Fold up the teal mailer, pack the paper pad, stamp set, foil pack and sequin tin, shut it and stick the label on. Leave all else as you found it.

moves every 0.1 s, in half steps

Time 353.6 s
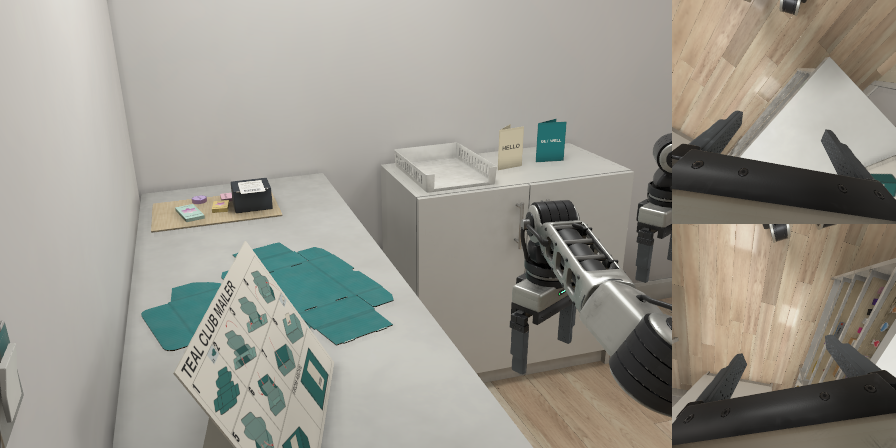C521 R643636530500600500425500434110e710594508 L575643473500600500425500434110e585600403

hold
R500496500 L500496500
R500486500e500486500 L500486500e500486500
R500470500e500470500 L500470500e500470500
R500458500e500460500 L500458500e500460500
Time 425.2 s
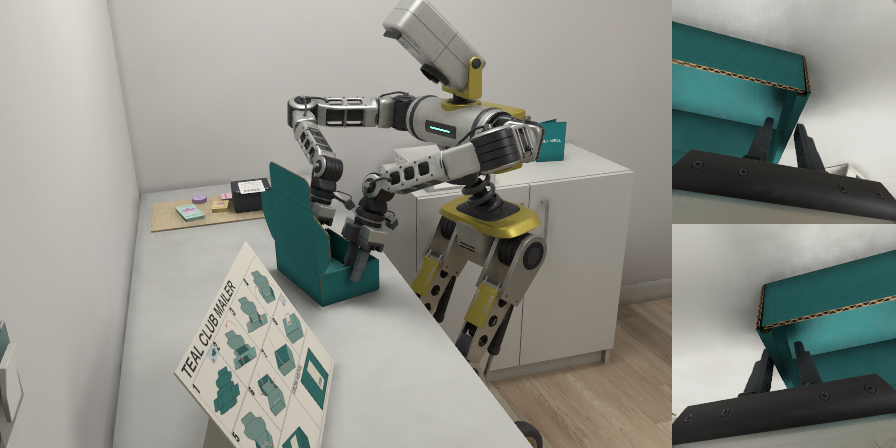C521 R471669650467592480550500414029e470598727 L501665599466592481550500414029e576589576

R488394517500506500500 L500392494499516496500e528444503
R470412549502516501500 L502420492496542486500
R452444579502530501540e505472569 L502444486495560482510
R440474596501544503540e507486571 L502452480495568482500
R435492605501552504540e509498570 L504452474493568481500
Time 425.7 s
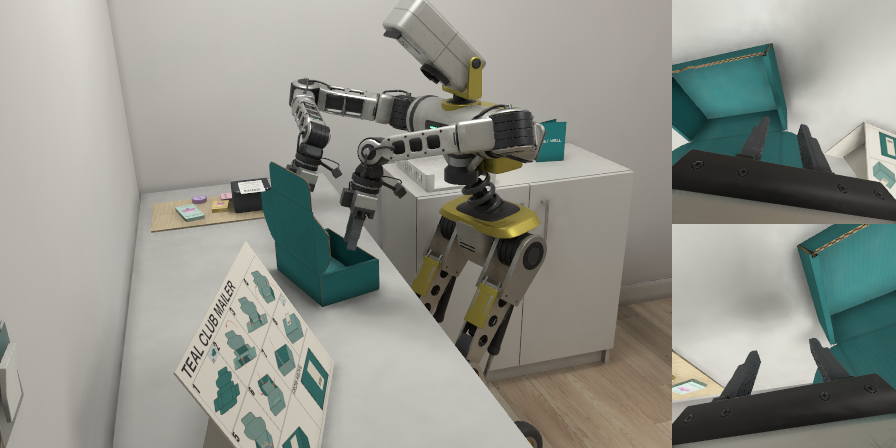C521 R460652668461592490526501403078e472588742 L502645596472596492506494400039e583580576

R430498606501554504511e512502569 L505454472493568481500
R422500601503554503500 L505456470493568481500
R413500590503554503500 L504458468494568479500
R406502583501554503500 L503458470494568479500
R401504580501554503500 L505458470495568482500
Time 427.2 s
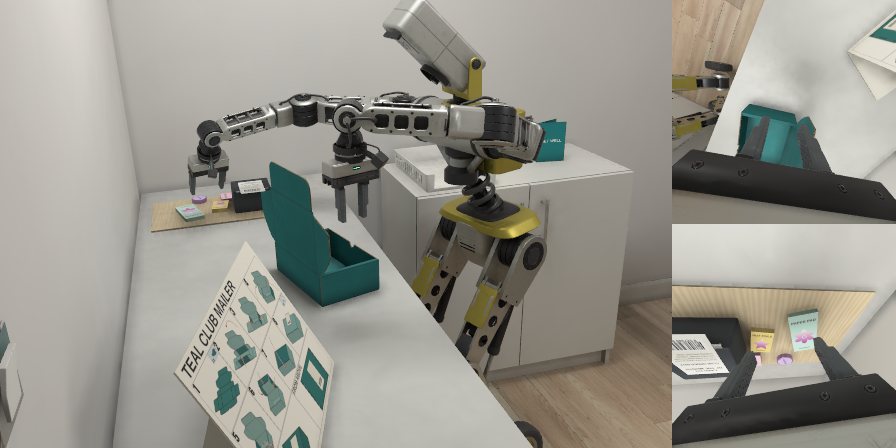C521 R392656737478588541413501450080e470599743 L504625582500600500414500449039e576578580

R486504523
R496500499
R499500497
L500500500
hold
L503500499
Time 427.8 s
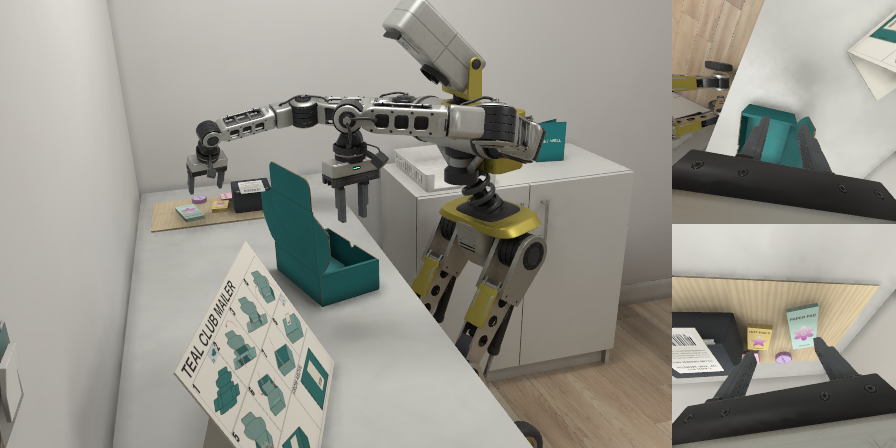C521 R391656738477588541414501449080e470600743 L504625582500600500414500449039e576578580

hold
hold
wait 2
R501500503 L503500499 B500500502
R501500504500502500500 L503500497 B500500504
R502500507 L506498496498498499500 B500500506
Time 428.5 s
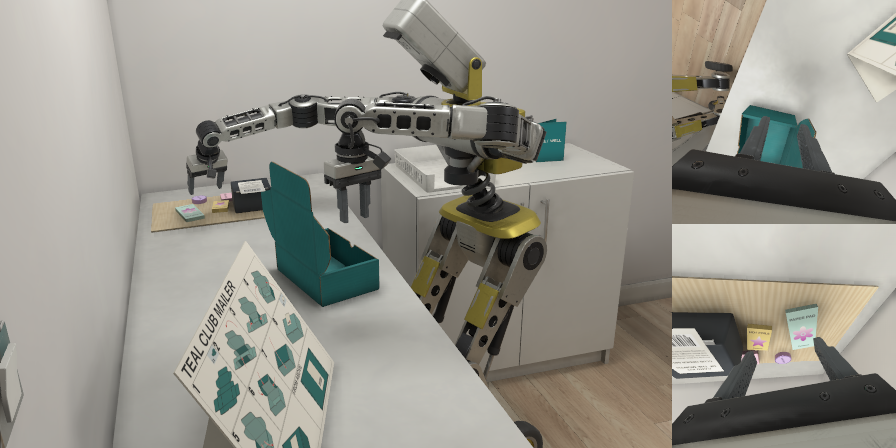C521 R391656738476588541414500449080e470600743 L505625581500600500414500448039e577578580

R503500509e499494508 L506500496 B500500507
R503500516500502500500e504492514 L506500496500498500500 B500500509
R504500520500504500500e505496516 L508500496 B500500511
R504502525500504500500e505498521 L508500494500498500500 B500500513
R507500528500504500500e504496525 L506500494500498500500 B500500515
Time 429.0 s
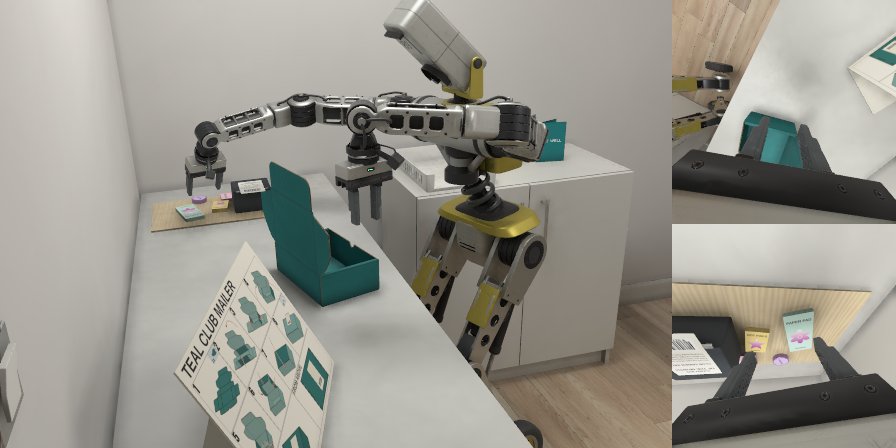C521 R390656735476588541415500448080e469599742 L512625577500600500418500443039e583577579

R507500532500504500500 L506500496 B500500517
R508500540500506500500 L508500497500498500500 B500500518
R509500542500506500500 B500500519
R511500548500506500500 L503500497 B500500520
R511500550500508500500 L503500497 B500500521
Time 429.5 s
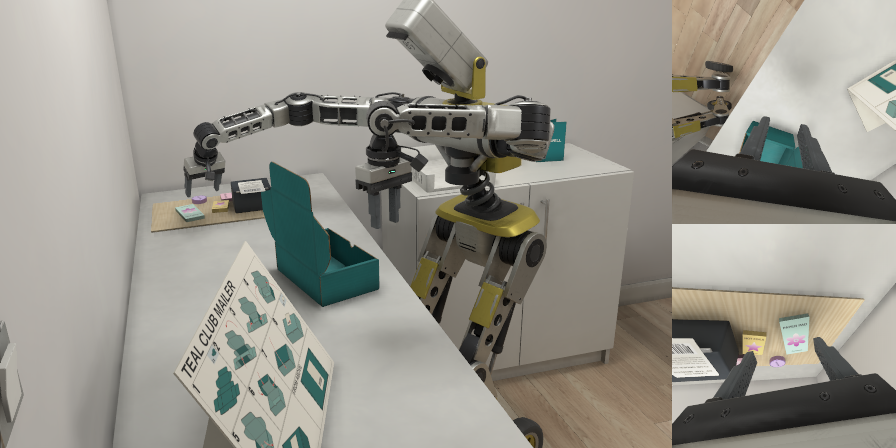C521 R390656732475588540416500446080e467598743 L522625571500600500423500437039e593578579

R511500553500508500500 L505500498 B500500522
R511498556500508500500 L505500498500498500500 B500500522
R513500560500510500500 B500500523
R512500560500510500500 L503500499 B500500524
R513500561500508500500 L503500499 B500500524
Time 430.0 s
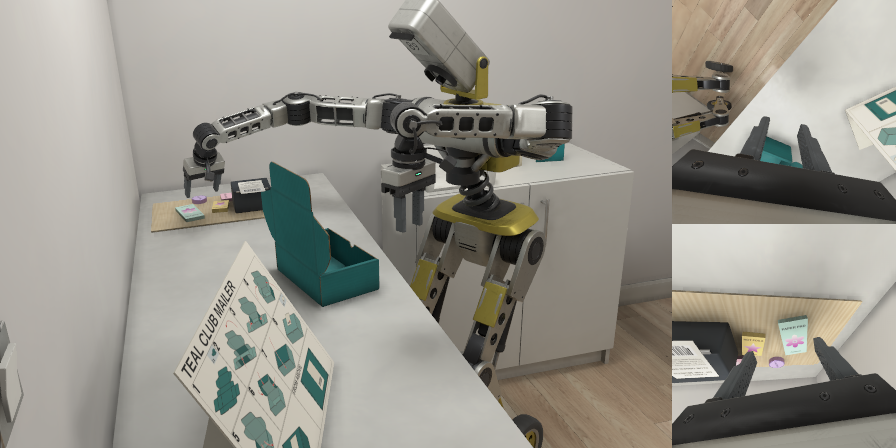C521 R389656731475588540416500446080e465599744 L534625566500600500429500430039e604578579

R513500562500508500500 B500500524
R514500564500510500500 B500500524
R513500564500510500500e512494538 B500500523
R513500565501510498500e516500541 B500500523
R513500564500510500500e514506540 B500500523
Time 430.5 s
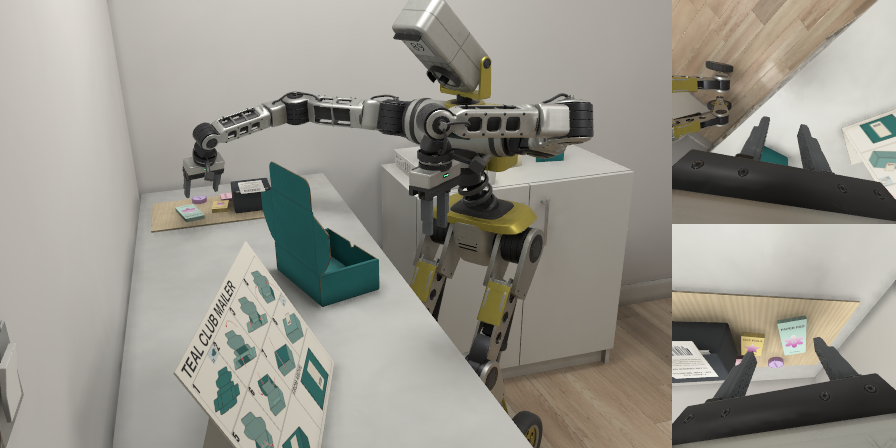C521 R389656730475588540416500446080e465599746 L546625561500600500436500424039e615578581

R513502562500510500500 L497500501 B500500522
R512500560500508500500 L497500500 B500500520
R512500558500508500500 L494500501 B500500519
R512500557500508500500 L494500501500502500500 B500500518
R512500553500508500500 L496500502 B500500517
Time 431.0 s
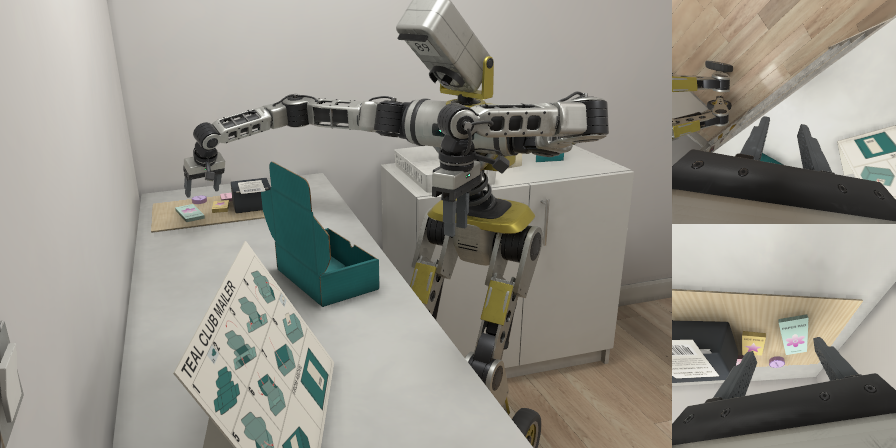C521 R390656732475588540416500446080e465601747 L556625559500600500441500419039e623578584

R510500549500508500500 L496500502 B500500516
R508500543500506500500 L494500501 B500500514
R509500542501506498500 L494500500 B500500512
R509500539501506498500 L493500502500502500500e493494502 B500500511
R507500535500506500500 L493500502e493494502 B500500509
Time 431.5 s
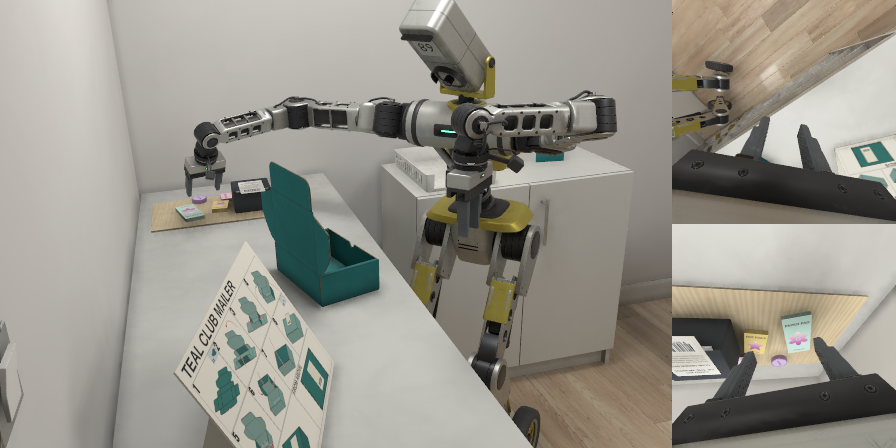C521 R390656734476588540415501447080e465603748 L561625558500600500445500417039e627577586

R504500528 L492500500500502500500e492496500 B500500507
R504500525500504500500 L490500502500502500500 B500500505
R504500520 L490500502500502500500
R504502517500502500500 L490500502500502500500
R503500511500502500500 L492500503500502500500
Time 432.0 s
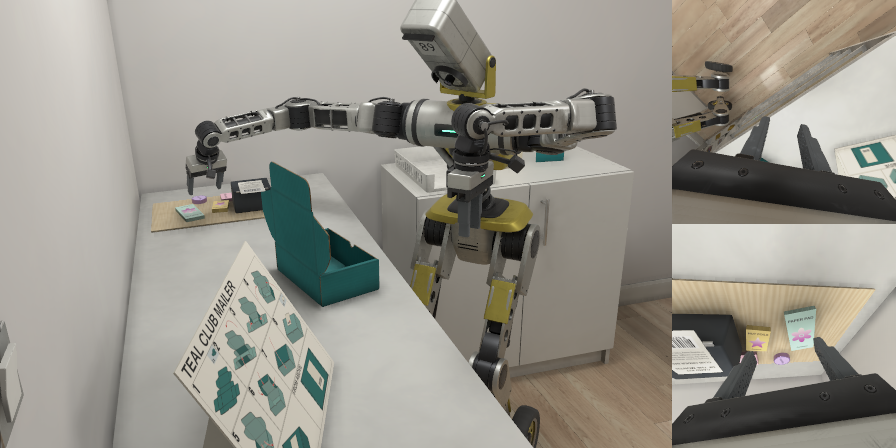C521 R391656737476588540414500449080e467604750 L561625558500600500445500417039e627577587

R502500507 L496500502
R502500504 L497500500
hold
hold
R472522510
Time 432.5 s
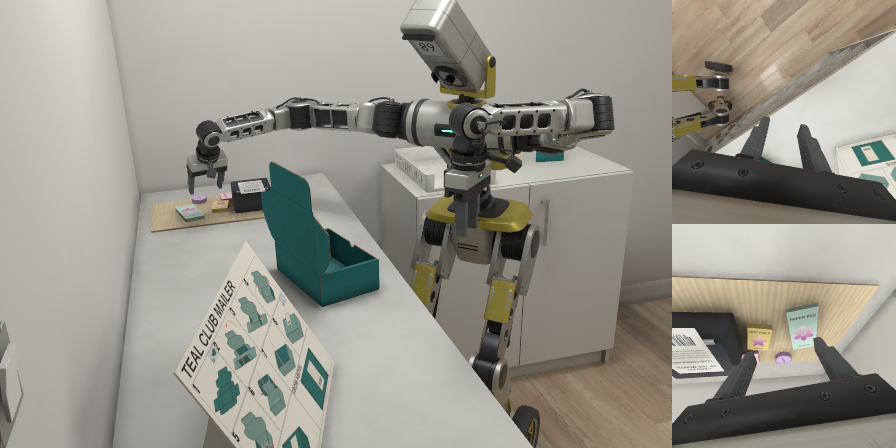C521 R391656738476588541414500449080e467604751 L560625558500600500444500417039e626577587

R446546518501500501500
R441560517
R451564515501500501500
R461566513
R475558507500500503500
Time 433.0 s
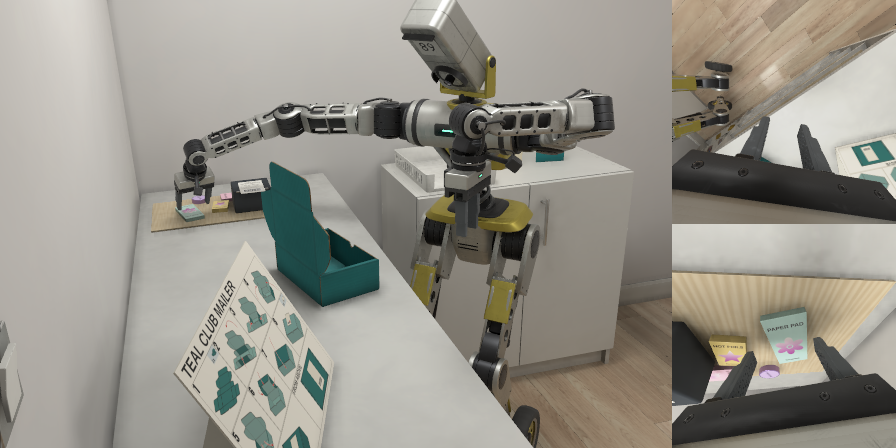C521 R378672743476588542414501450080e460605732 L560625558500600500444500417039e626577587

R489546500
R499526499
R500510500500500500472
hold
hold
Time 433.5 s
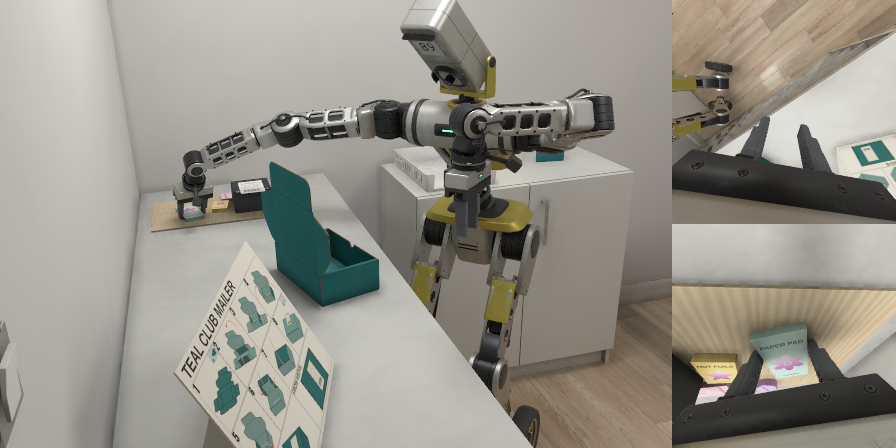C521 R377678743476587542413500450059e459610727 L560625558500600500444500417039e626577587

hold
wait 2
R503464497
R504426493
R511396488500500500504
R520388478
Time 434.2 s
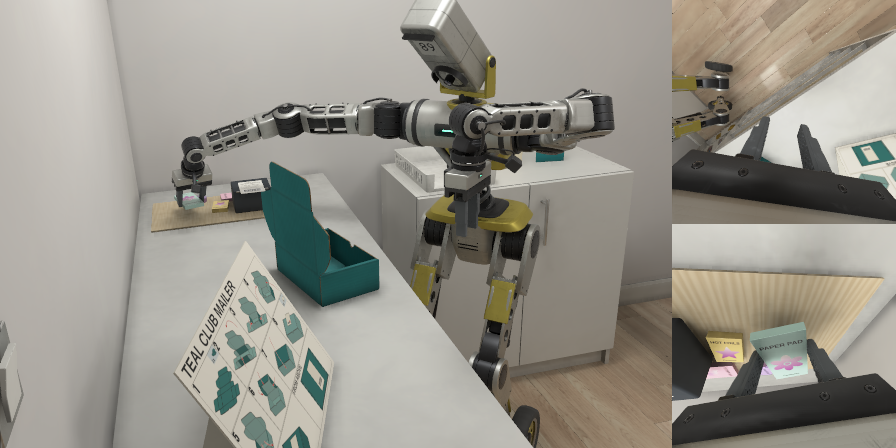C521 R378665741476588542414500450059e460603735 L560625558500600500444500417039e626577587

R543416453
R566454428
R580478410
R588490404
R595496406
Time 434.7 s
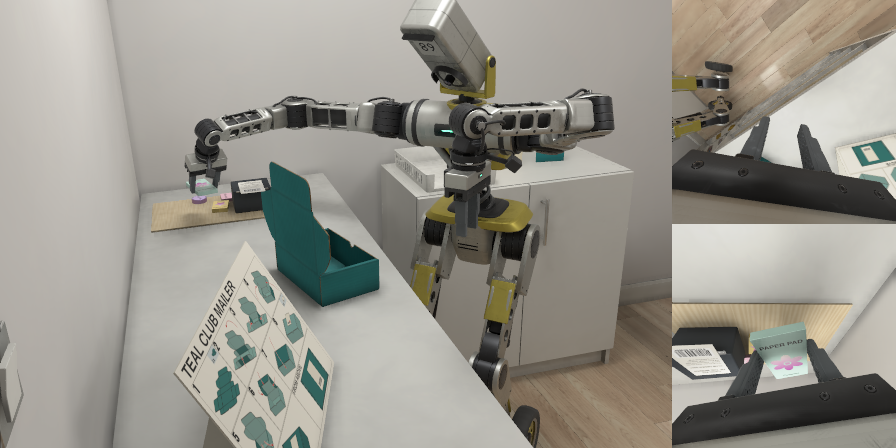C521 R395651722475587542414499449059e464602745 L560625558500600500444500417039e626577587

R604500411
R610500416
R613502422
R614502423
R614502423e487484469 Le500500500
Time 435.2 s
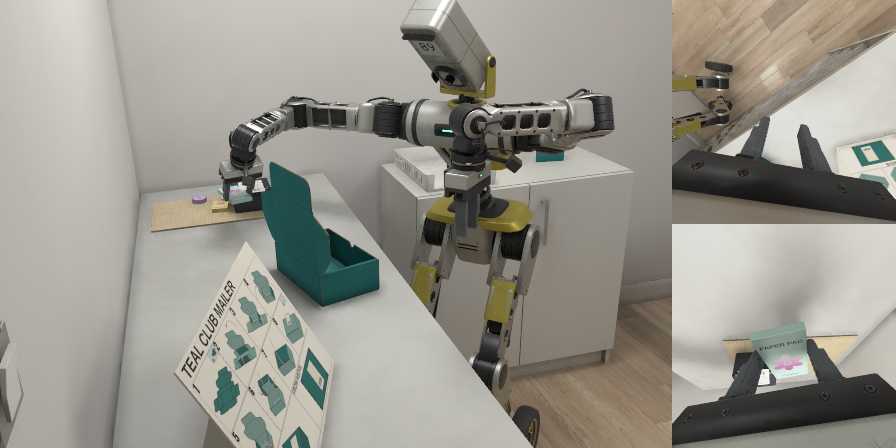C521 R425651700475587542414499450059e464602744 L560625558500600500444500417039e626577587

R613502425500496497500e484478458
R610500425500492497500e481478447
R603504426500472494500e484480447
R592504424500448494500e485482448
R582502420498436493500e488480442
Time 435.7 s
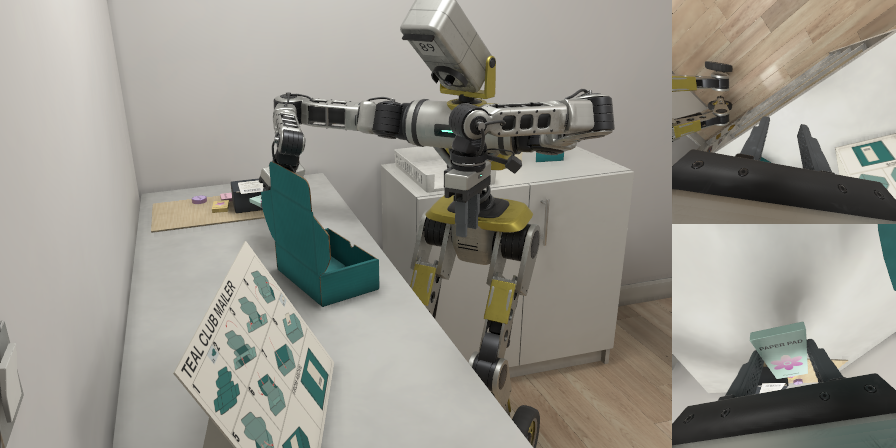C521 R452651680468588535427500432059e460597732 L560625558500600500444500417039e626577587

R574502413500432492500e489476433
R570502412500430492500e493476428
R569502411498432493500e497478427
R567502409498432493500e501478425
R566504408498432493500
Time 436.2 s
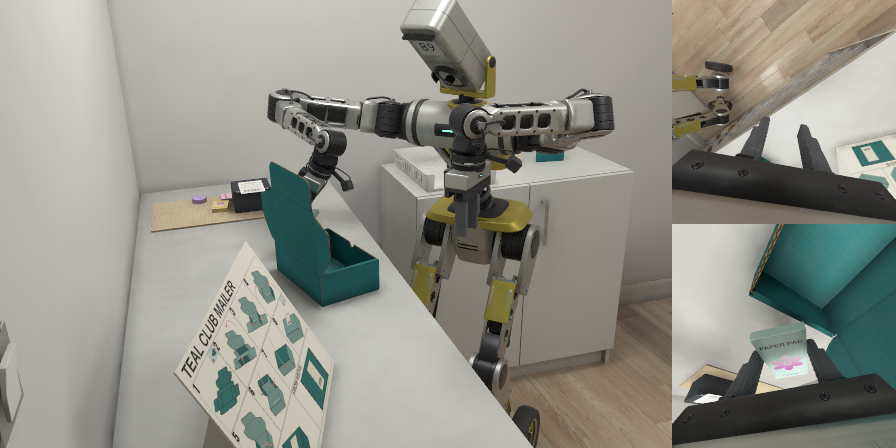C521 R471651656458590510482502402059e458590712 L560625558500600500444500417039e626577587

R564504407498432493500
R563504405498432493500
R560504406498432493500
R560506406498434493500e515494440
R558522404498454496500e524498421
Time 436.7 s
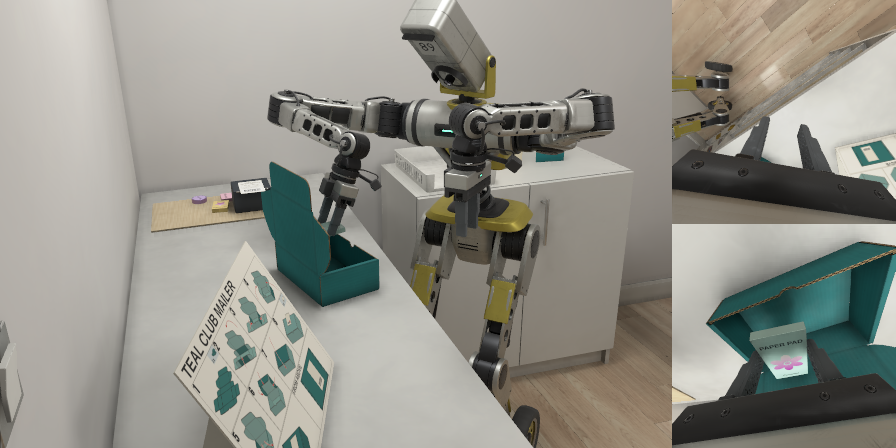C521 R488652631465592484544501410059e461588694 L560625558500600500444500417039e626577587

R556542407
R537580433
R513614468
R498606493
R497574500e504536490
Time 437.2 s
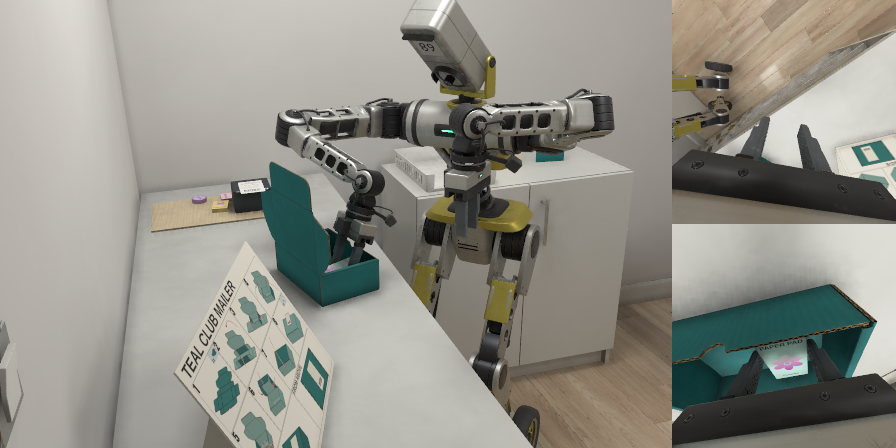C521 R496673617467593481551500414059e467599677 L560625558500600500444500417039e626577587

R499540501e503514494 Le500500500
hold
hold
hold
R500500500500500500500
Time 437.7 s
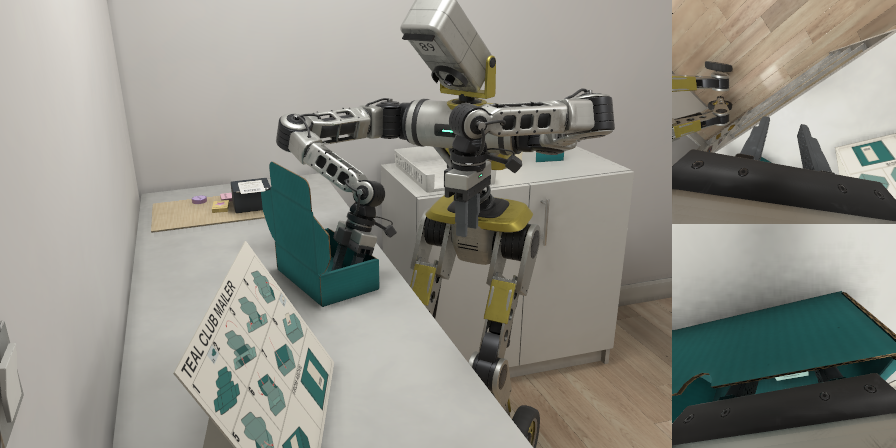C521 R495678617466592480551500414059e468600676 L560625558500600500444500417039e626577587

hold
hold
hold
R500500500500500500521
hold
hold
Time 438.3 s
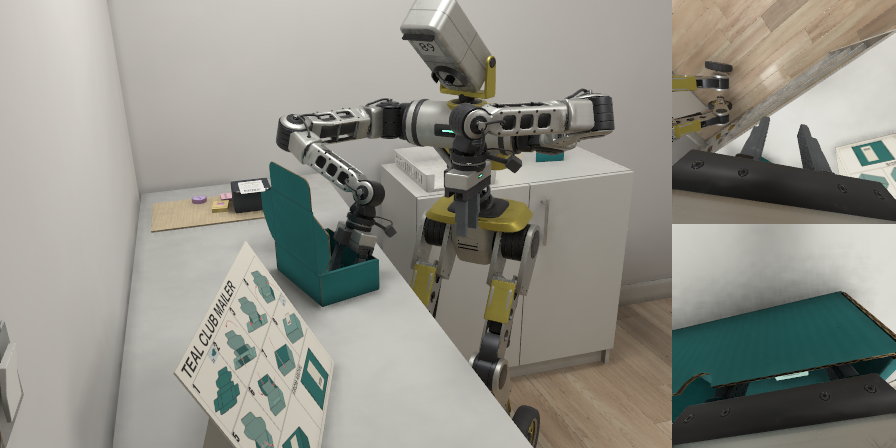C521 R496678617466592480551500414080e468600676 L560625558500600500444500417039e626577587

hold
hold
R500480500501500499500
R500446500503500497500
R496410504
R491386513e490440534
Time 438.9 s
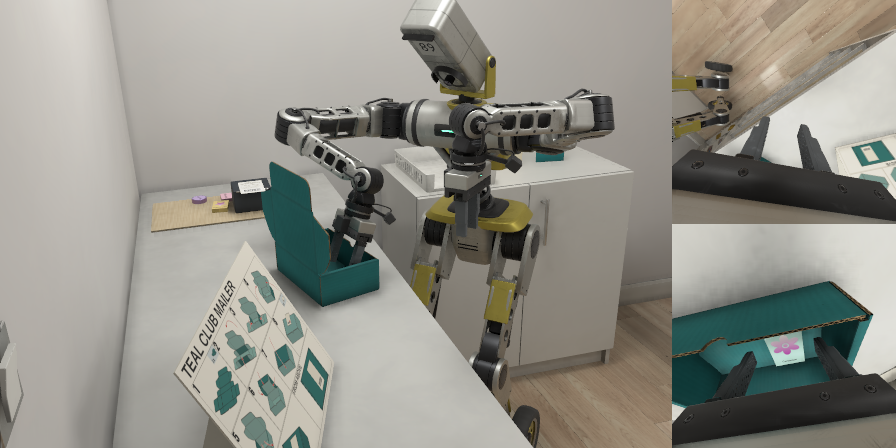C521 R495667617468593481551500414080e467595679 L560625558500600500444500417039e626577587

R469402539500504497500e480448563
R441444576503510494500e465476603
R421480601504514493500
R415496610504516493492
R417500611505516491500
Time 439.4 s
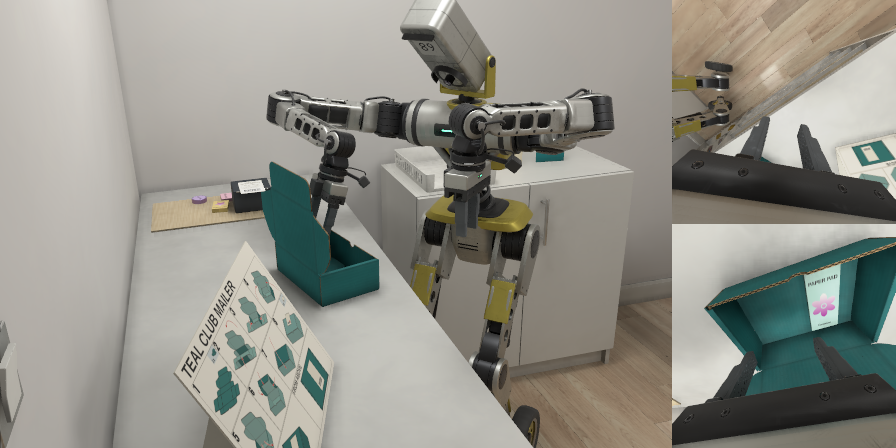C521 R479652637471594485543499410072e459590707 L560625558500600500444500417039e626577587

R420502611505516491500
R423500614505516491500
R427498618504516493500
R428496619504516493500
R430496620505516491500
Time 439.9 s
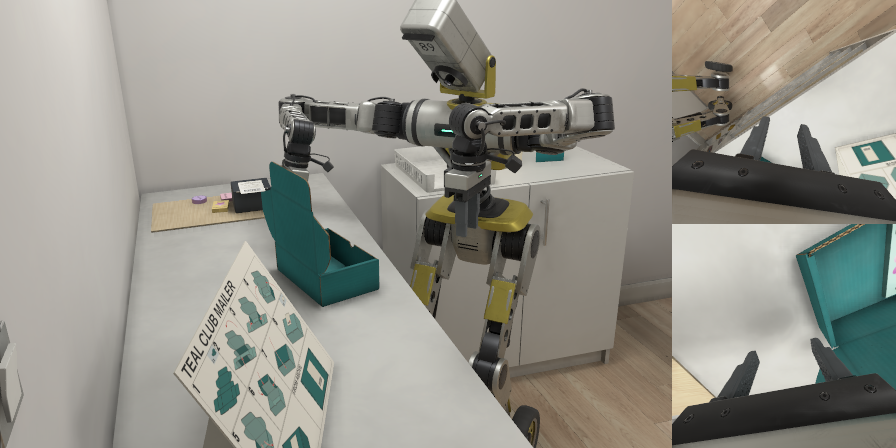C521 R458652668477597492529499404072e464601745 L560625558500600500444500417039e626577587

R436498623504512493500e562550601
R440498624e569554591
R444500625501502501500e574552579
R444500628e573544565
R446500630e572534555
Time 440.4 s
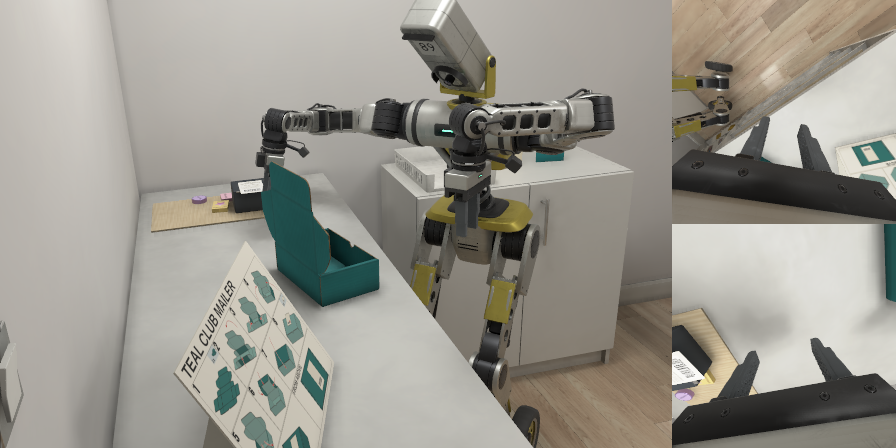C521 R442651702480598494524499403072e483615769 L560625558500600500444500417039e626577587

R446500630e564528543
R446500630e552518532
R446498630e542514522
R446498630e527504514
R444498628e516498509
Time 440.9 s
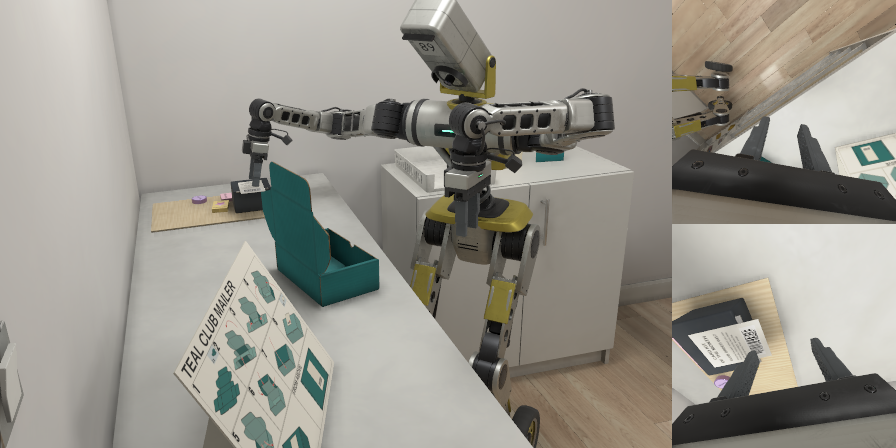C521 R428651737480598494524499403072e496620777 L560625558500600500444500417039e626577587

R446500630e506492505
R446500630e494488500
R446498630e483482495
R444498628e468478487
R447514617
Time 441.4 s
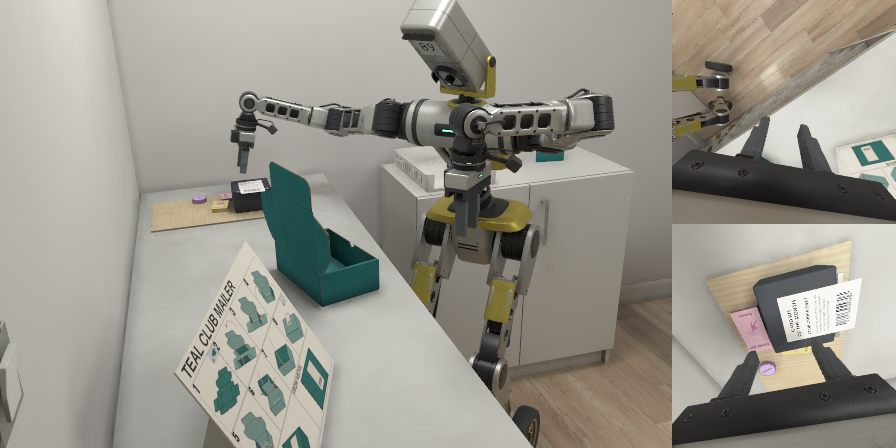C521 R414651771480598494524499403072e494617776 L560625558500600500444500417039e626577587

R453538598
R461546578
R475528545
R489508515
hold
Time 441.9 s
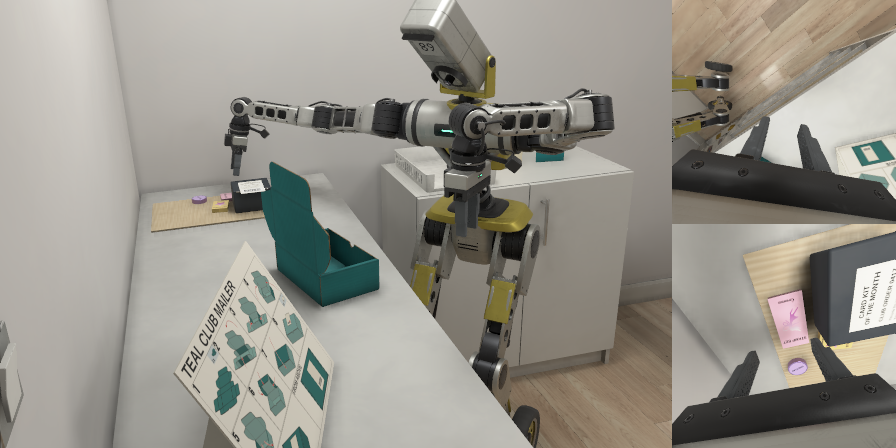C521 R406658788480598494524499403072e486613771 L560625558500600500444500417039e626577587

hold
R498528496500500492500
R500556489498500485500
R498568485498500487500
R501568487501500493500
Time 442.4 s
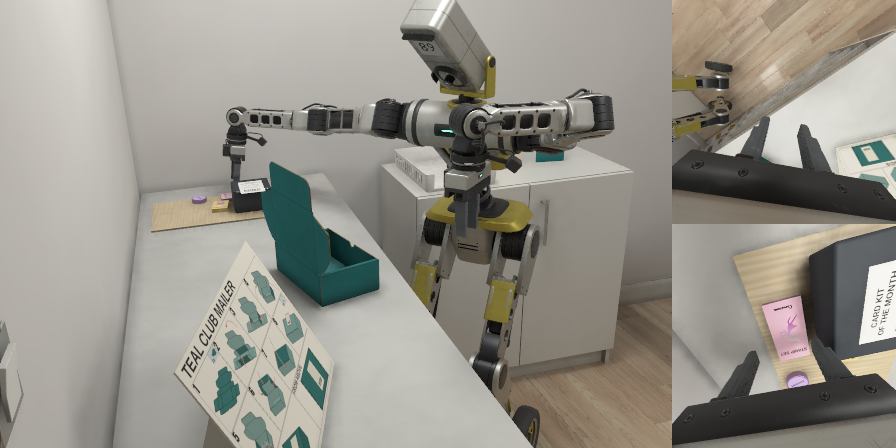C521 R405668786487599493524497403072e481614767 L560625558500600500444500417039e626577587

R504548493
R501526496499500499500
R501516499
R500514500
R500514500
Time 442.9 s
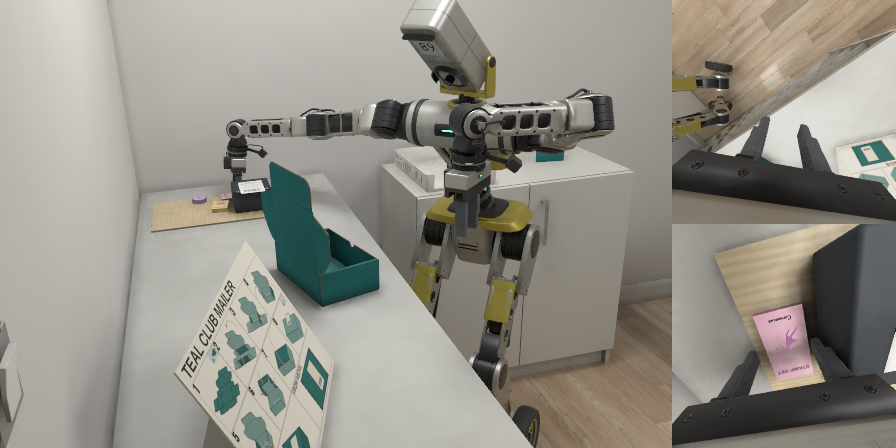C521 R406677785489599494524496403072e480617766 L560625558500600500444500417039e626577587

R499512499
R500508500
hold
R500500500
hold
R500500500500500500477
R500500500
hold
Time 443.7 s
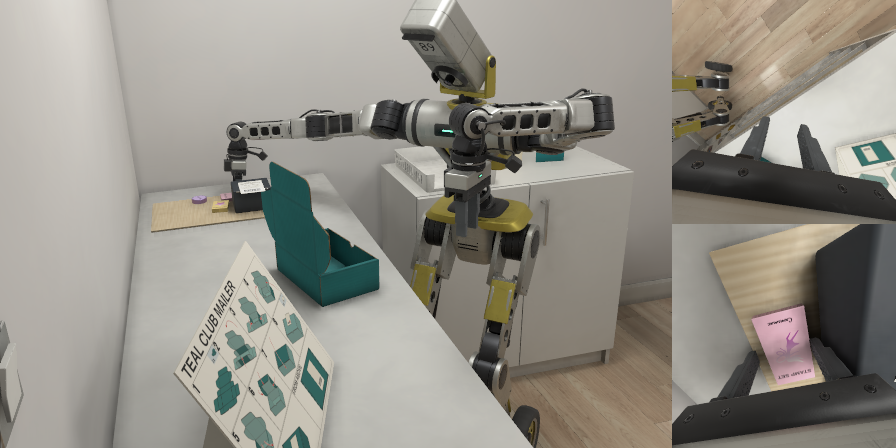C521 R406679785489599493524496403072e480618765 L560625558500600500444500417039e626577587

hold
hold
hold
R500494500
R500466500
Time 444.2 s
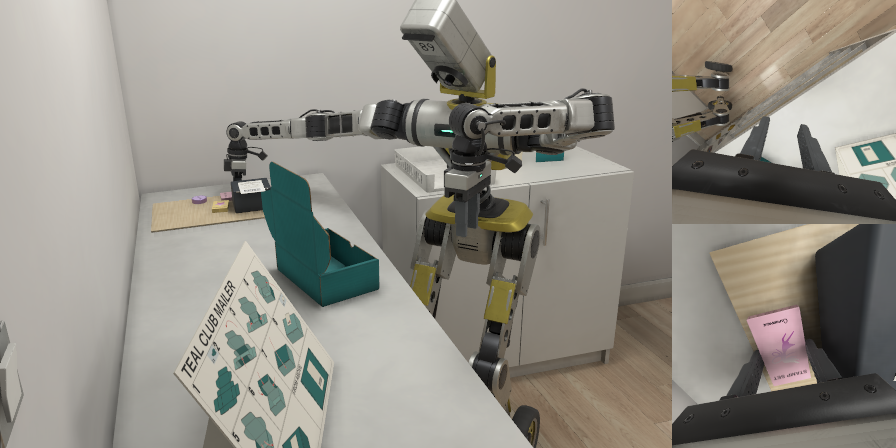C521 R406678785489599493524496403057e480618765 L560625558500600500444500417039e626577587

R499430501
R500396503
R503382494
R514406467
R527440438500498500500
